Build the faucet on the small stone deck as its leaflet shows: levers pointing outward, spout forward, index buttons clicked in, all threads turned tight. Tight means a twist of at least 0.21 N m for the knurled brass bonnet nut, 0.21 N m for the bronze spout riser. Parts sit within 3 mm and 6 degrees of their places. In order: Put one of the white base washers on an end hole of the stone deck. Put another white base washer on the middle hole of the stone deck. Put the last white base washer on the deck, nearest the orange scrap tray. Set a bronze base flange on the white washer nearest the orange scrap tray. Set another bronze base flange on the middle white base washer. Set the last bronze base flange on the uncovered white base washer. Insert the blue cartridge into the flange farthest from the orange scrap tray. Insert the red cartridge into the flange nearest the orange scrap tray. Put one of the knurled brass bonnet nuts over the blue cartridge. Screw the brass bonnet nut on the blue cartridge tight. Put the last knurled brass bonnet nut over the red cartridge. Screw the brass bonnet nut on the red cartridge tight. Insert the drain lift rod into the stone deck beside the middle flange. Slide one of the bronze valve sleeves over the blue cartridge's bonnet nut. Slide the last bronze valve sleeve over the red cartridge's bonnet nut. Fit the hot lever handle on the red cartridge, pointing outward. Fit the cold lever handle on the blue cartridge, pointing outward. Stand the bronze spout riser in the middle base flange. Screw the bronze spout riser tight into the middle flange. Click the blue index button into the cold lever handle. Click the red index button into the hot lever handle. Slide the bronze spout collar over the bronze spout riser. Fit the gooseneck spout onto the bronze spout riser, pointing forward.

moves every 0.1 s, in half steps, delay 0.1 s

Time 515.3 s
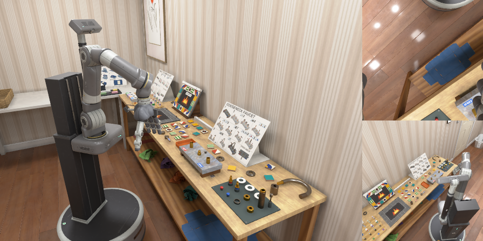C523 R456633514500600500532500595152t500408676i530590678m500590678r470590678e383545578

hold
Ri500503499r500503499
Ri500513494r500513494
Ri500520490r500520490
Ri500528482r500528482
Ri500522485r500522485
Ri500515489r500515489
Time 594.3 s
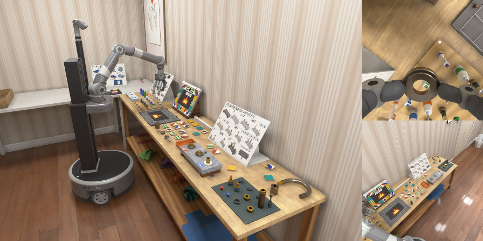C523 R448666843500600500453500412041t500465659i530594676m500529660r470594676e360567809

B485500500
B497500498
B501500492
B501500485
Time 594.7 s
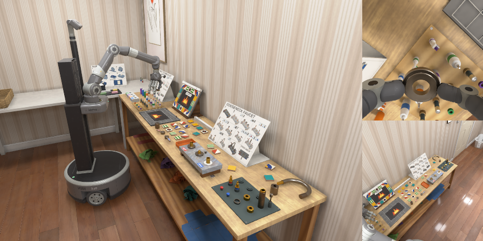C523 R440665841500600500453500412041t500465659i530594676m500529660r470594676e352566807

B500500478
R501500499 B500500472
B500500466
B500500460
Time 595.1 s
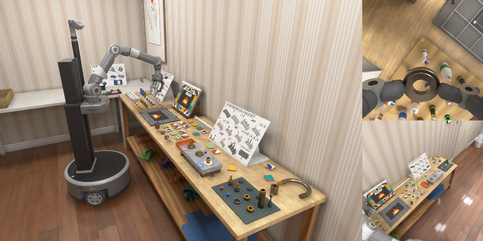C523 R445665832500600500448500415041t500465659i530594676m500529660r470594676e355566804

R501498499 B500500454
B500500449
R500500497 B500500444
Rt500511494m500484494 B500500439
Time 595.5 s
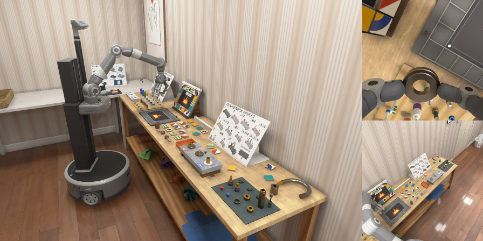C523 R454665810500600500436500423041t500465659i530594676m500529660r470594676e361566795

B500500435
B500500431
B500500428
R500498497 B500500425
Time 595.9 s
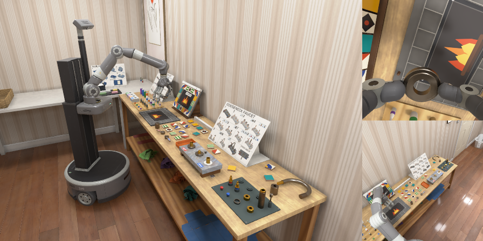C523 R462665777500600500422500437041t500466658i530594676m500530661r470594676e367566781

B500500422
B500500420
B500500419
B500500418
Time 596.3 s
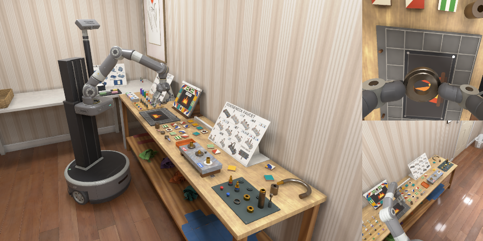C523 R461665737500600500410500457041t500466657i530594676m500530661r470594676e371566763

B500500417
B500500417
B500500418
B500500418
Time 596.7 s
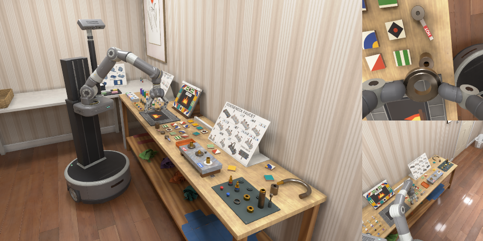C523 R451665695500600500402500482041t500466657i530594676m500530661r470594676e370566744

Rt500510496m500482492 B500500420
B500500423
B500500426
B500500428
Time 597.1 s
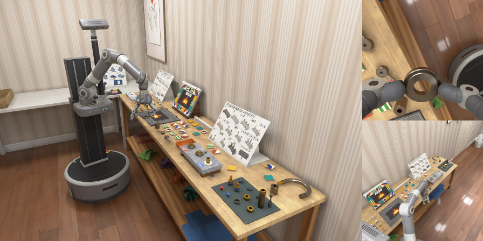C523 R431665659500600500400500506041t500466657i530594676m500530661r470594676e364566726

B500500432
B500500436
B500500441
R501500501 B500500446
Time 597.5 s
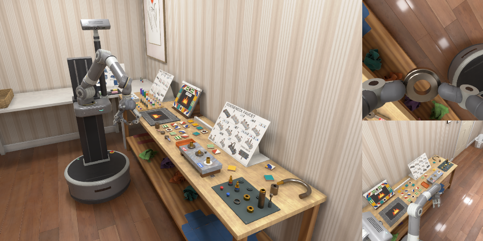C523 R407665632500600500404500527041t500466657i530594676m500530661r470594676e356566712

B500500451
B500500456
B500500462
B500500468
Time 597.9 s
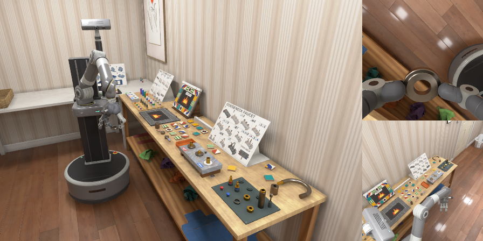C523 R387666617500600500409500542041t500466657i530594676m500530661r470594676e348566703

R501498501 B500500474
B500500480
B500500487
R501498501 B500500494
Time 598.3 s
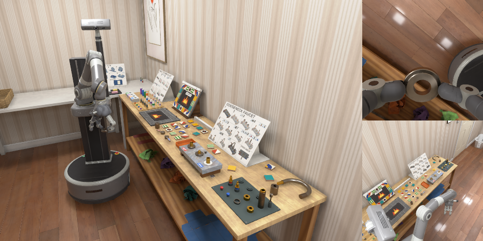C523 R374665610500600500413500549041t500466657i530594676m500530661r470594676e343566699

B501500499
B505500501
B509500503
B513500505
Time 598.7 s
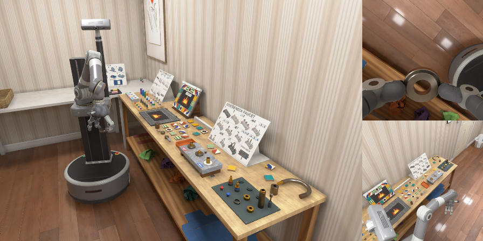C523 R373665608500600500414500550041t500466657i530594676m500530661r470594676e343566698

B518500507
R500500500 B522500509
B526500510
B530500511
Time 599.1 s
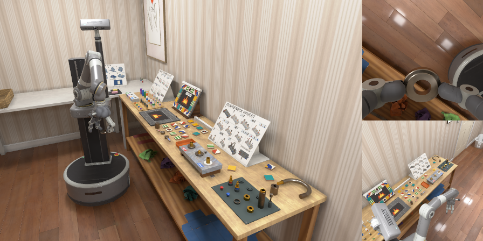C523 R377665602500600500413500549041t500466657i530594676m500530661r470594676e345566691

B535500512
B539500513
B542501515
B545501517
